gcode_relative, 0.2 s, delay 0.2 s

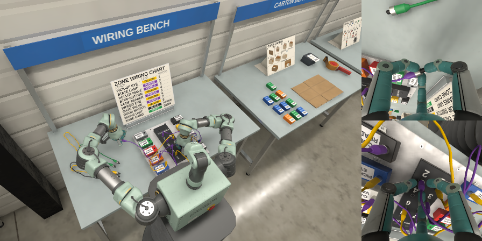R 356 -196 74, -3 0 -100, 3 100 0, 24, tips 0 -21 147, 17 10 146, -17 10 146. L 601 123 85, -1 -19 -98, 66 74 -15, 14, tips 0 14 131, 13 -7 131, -14 -7 131. Base. Camera -242 334 1332, 49 -40 -77, -54 -84 9

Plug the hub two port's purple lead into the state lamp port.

T1 G91 G1 X-0.4 Y-0.2 Z10.5 A0.0 B0.0 C0.0 S25.8
T1 M100 (thumb) 0.0 0.9 0.0
T2 G91 G1 X-39.1 Y5.0 Z13.0 A-7.7 B6.8 C9.7 S0.0
